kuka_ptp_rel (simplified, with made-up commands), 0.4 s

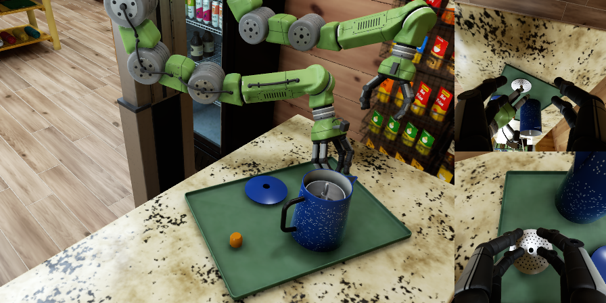R joints -34 11 50 41 121 99 -65, 633 28 66, 53 -22 -82, -38 -92 0, 21, tips 18 -18 147, 18 18 147, -18 19 147, -18 -18 146. L joints 10 37 45 33 138 152 -60, 648 215 191, 3 -34 -94, 100 8 0, 77, tips 18 47 147, 18 -46 147, -18 -46 147, -18 46 147. Torso joints 827. Base. Camera 962 -796 730, -54 60 -59, 74 68 2

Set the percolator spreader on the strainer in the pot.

R: PTP_REL {A1 0.10, A2 0.25, A3 -1.27, A4 -0.12, A5 0.57, A6 -1.39, A7 1.08}
R: GRIP(20.7)
L: PTP_REL {A1 -0.02, A2 0.04, A3 -0.05, A4 0.00, A5 0.01, A6 -0.03, A7 0.03}
L: GRIP(77.9)
